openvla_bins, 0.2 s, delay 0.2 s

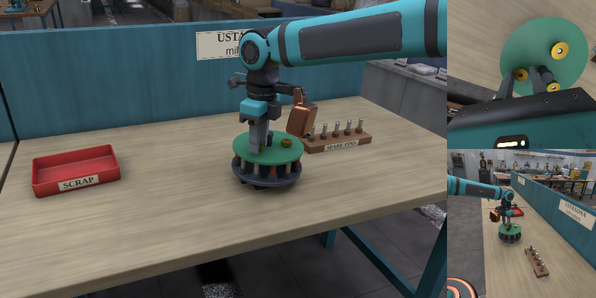R 83 -10 814, 0 88 48, 54 -41 74, 33. Base. Camera 1294, 0 -88 -48

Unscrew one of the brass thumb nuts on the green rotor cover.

128 128 128 128 58 90 4 128 128 128
